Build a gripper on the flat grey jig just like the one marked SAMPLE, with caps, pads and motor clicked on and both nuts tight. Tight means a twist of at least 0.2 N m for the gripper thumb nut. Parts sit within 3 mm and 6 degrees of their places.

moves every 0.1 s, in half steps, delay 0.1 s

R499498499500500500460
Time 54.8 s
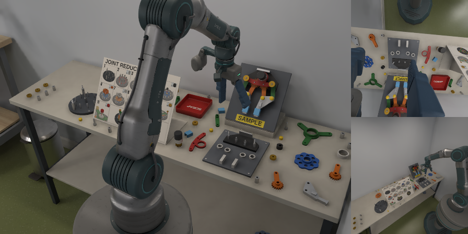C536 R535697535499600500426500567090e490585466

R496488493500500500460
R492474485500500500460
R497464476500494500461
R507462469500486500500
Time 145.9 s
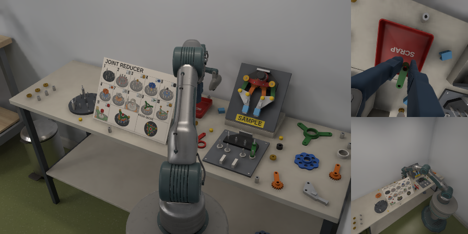C536 R517753619500600500587500451017e506653531

R497498499
hold
hold
hold
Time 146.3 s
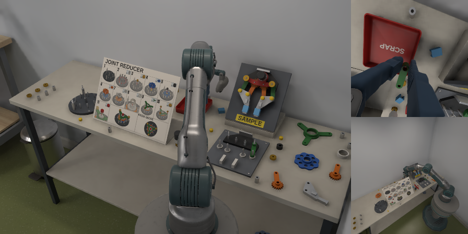C536 R522753616500600500587500451017e511653528

hold
R503482489
R507470480500502500500
R518466458500506500500
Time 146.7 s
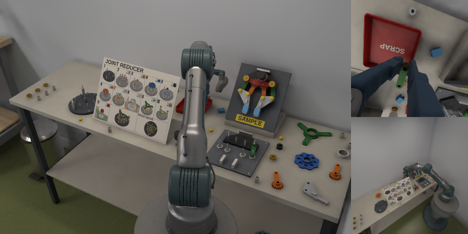C536 R522753616500600500587500451017e511652528

R529474433500508500500
R540484409500510500500
R548490394500512500500
R552494384498514501500
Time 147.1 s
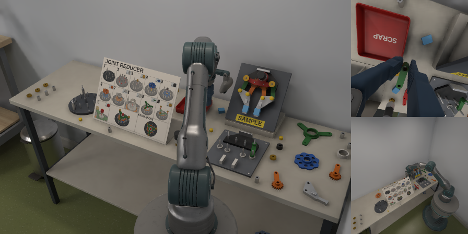C536 R527748604500600500584500446017e513642519

R553496381497514499500
R552498380497514500500
R551498385499514498500
R545498399499512498500
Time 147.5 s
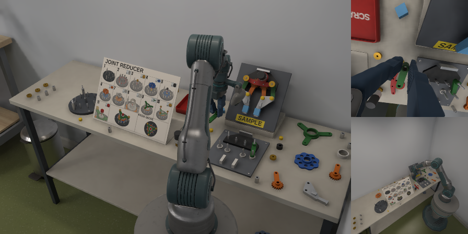C536 R538748580500600501578500438017e517630504

R537500413497510500500
R528502434497508500500
R521502452
R513506472
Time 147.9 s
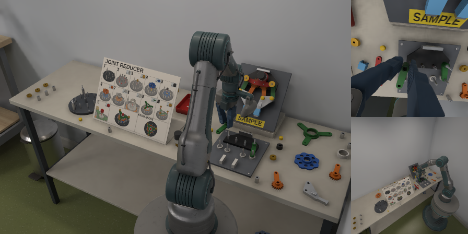C536 R546748562500600500573500432017e519624493

R505510487500502500500
R500508497
hold
hold
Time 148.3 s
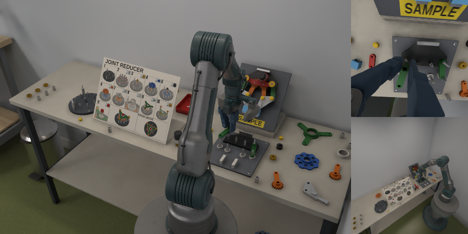C536 R547750559500600500572500431017e520623492

hold
R500500497
R499504499500500497500
R499508499
R499508499
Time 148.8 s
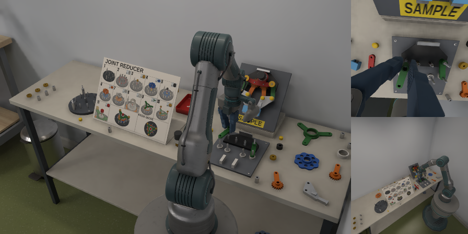C536 R547751559501600500572499431017e520624493

R500508497
R500510497
R500510497
R500510497
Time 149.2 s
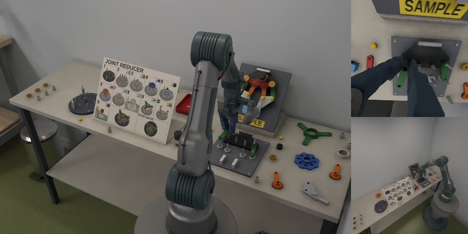C536 R547754559501600500572499431017e520624494

R500508497
R500508497
R500508497
R500510497
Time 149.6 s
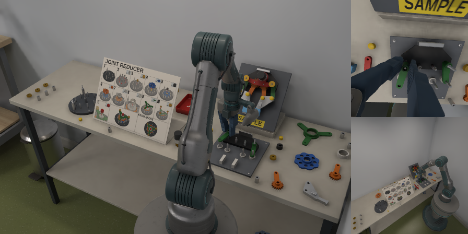C536 R547756559501600500572499431017e521625495

R499510499
R499510499
R500508497
R500508497
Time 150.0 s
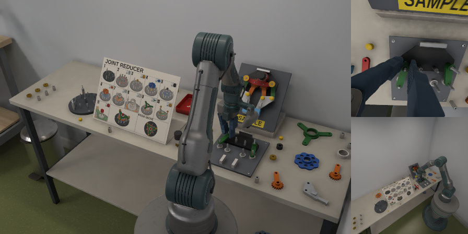C536 R547759559501600500572499431017e521626497

R500508497
R499510499
R500510497
R500510497
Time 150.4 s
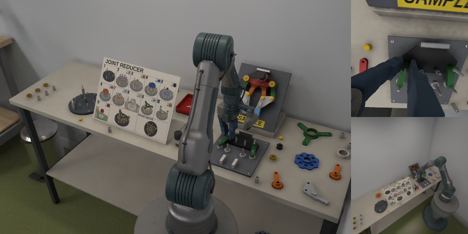C536 R547761559501600500572499431017e522627498

R500506497
hold
hold
R500500500499500499510
R500500500499500499506
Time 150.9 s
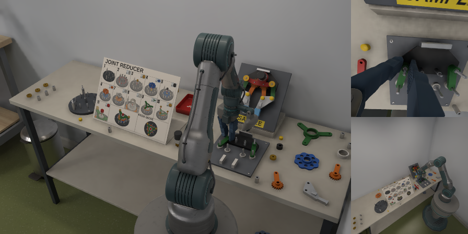C536 R547762559501600500572499431017e522628499

hold
R500500497
hold
hold
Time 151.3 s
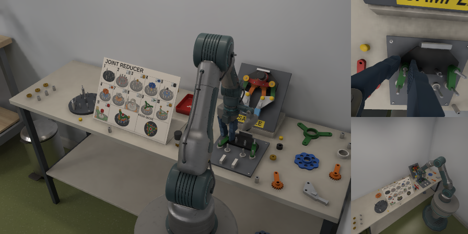C536 R547762559502600499572498431023e522628499

R500480497
R502462496
R505448490501506501500
R508450482500514500540
R516458465500534500540
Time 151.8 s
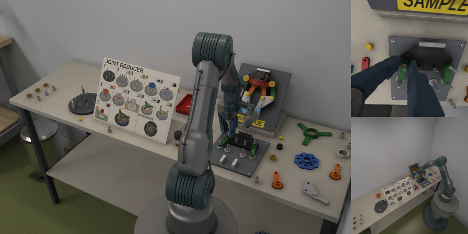C536 R548756559502600499571498430023e521625495

R523472450500554500540
R529484441500566500540
R531492439500570500525
R531496437500570500500
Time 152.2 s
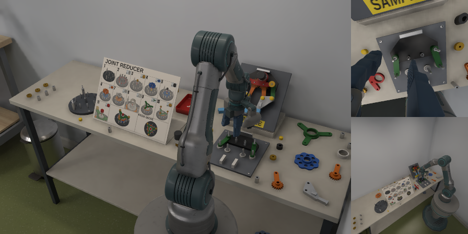C536 R552750550501600499544499410063e521621487

R531498437497568501500
R531498439498568502500
R531498443498568500500
R532498443500568500500
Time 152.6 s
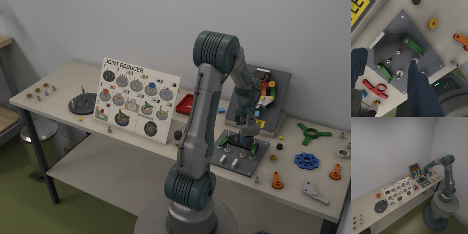C536 R558750538500600498496498400087e523619481

R533498444500568500500
R536498444498568501500
R534498448498568501500
R535498449498568501500
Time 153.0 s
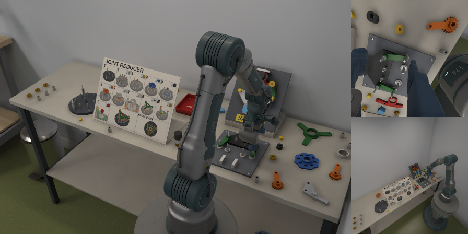C536 R565750526498600498449498414087e525618476

R535498450499570498500
R537498452499570499500
R538498454500568500500
R540498456499568502500
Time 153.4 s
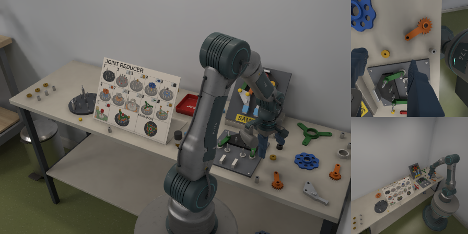C536 R573750517498600499414497449087e527617471

R540498459499568502500
R542498463498568499500
R544498465500568500500
R545498466500568500500
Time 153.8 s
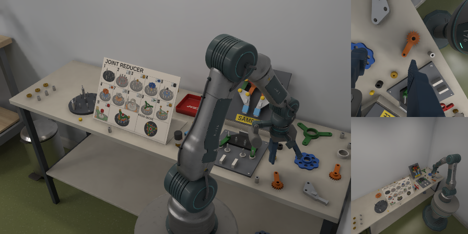C536 R582750508496600500400496496087e531617468

R546498468500568500500
R547498472500568500500
R548498475500568500500
R551498477499568498500
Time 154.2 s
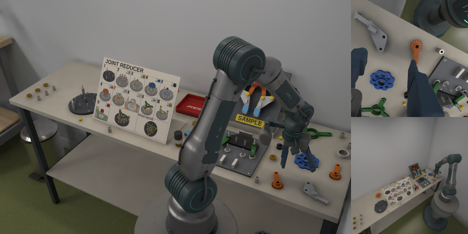C536 R593750501496600503413495550087e538619466

R553498479499568498500
R551498480500568500500
R553498481500570500500
R553500481501570498500
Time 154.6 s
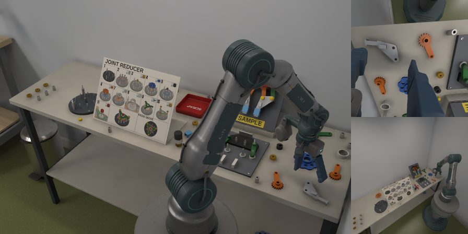C536 R604750497497600504447495585087e544622465

R553502481501568498500
R551504479501566498500
R548506481500562498500
R534512486500548498500
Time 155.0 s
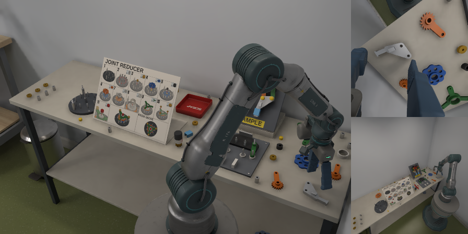C536 R614751494499600505488495599087e548624464

R520514492500530498500
R510510495500514498500
hold
hold
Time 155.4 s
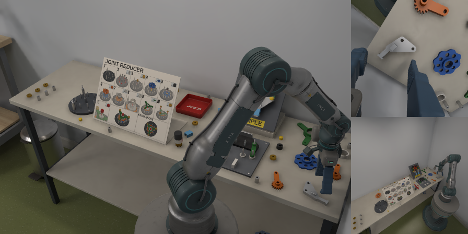C536 R620754492500600505513495599087e553626464

R496496501
hold
hold
R496498502
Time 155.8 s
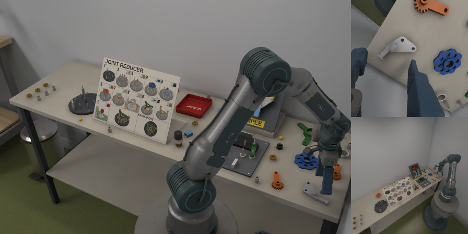C536 R620754492501600505513495599087e552626464

hold
R496498502
hold
R496496500
hold
B500503500
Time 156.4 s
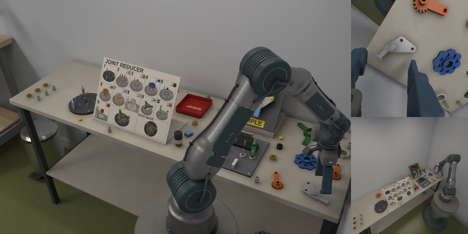C536 R620754492501600505513495599087e552626464

B497513500
B494528500
B491543500
B490553500
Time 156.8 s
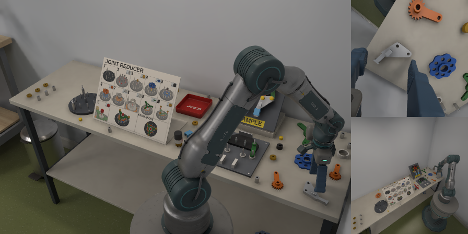C536 R611754497501600506513494599087e543626470

B489558500
B489557500
B490551500
B492540501
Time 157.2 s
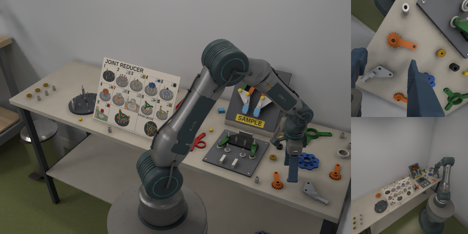C536 R592754508501600505513495599087e528626479

B495525501
hold
hold
hold
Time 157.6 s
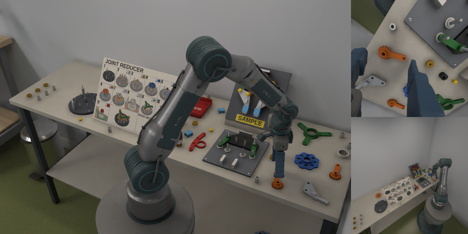C536 R585754513501600505513495599087e518626485

hold
hold
R496512497
R497530494500502500500
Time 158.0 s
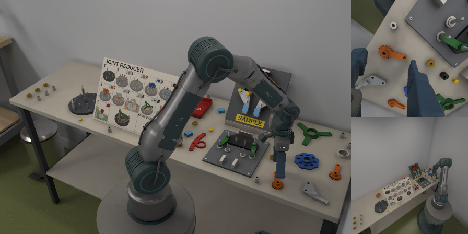C536 R585754513501600505513495599087e518626485

R500546496
R498550498
R496542501
R496528499
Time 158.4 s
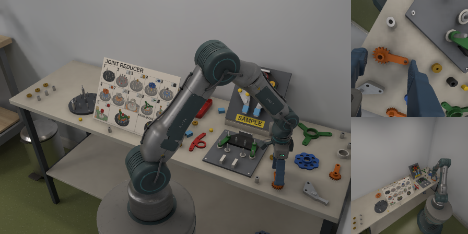C536 R585764512500600505514495599087e523629486

R496514499
R497506496
hold
hold
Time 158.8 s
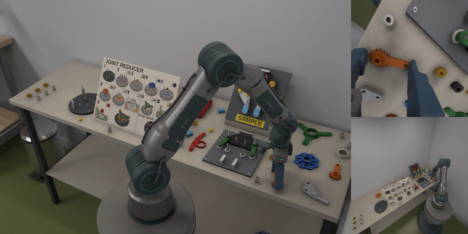C536 R585767511501600505514495599087e525631487

hold
R498498500500500500483
hold
hold
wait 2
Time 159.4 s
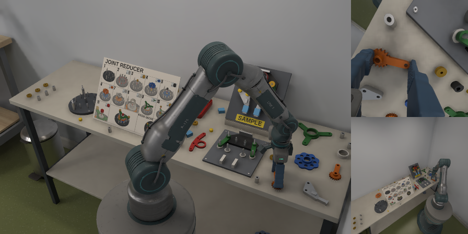C536 R585767511501600505514495599076e525631487

hold
R496498501502500498493
R496498501502500498504
hold
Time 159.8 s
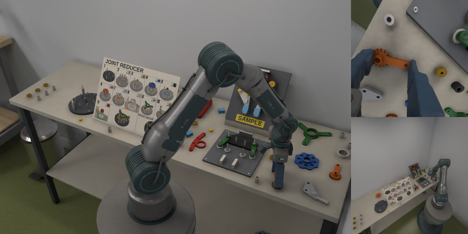C536 R585767511501600505514495599076e525631487

hold
hold
hold
R498482500
R496462501500498500500
